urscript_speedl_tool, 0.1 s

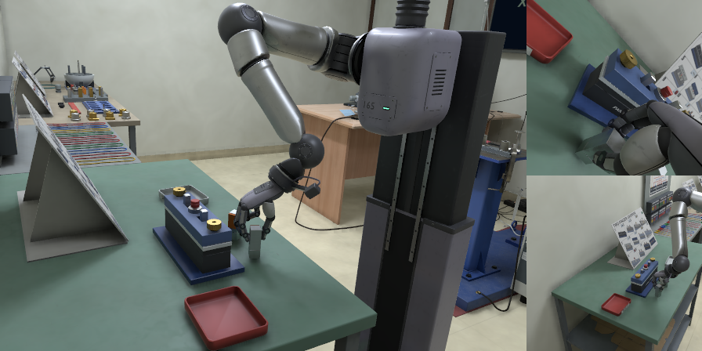R 2 385 792, 0 100 0, -99 0 -12, 17, tips 12 23 104, 20 53 105, 5 53 106, -9 36 47. Base. Camera 436, 2 31 95, 100 -5 0

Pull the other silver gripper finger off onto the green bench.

speedl(in_tool([0.000, 0.000, 0.000, 0.00, 0.00, 0.00]), a=5)
rq_move(249)
set_thumb([0.000, 0.000, 0.000])
set_index([0.000, 0.000, 0.000])
set_middle([0.000, 0.000, 0.000])
set_ring([0.000, 0.000, 0.000])
set_base([0.000, 0.000, 0.00])
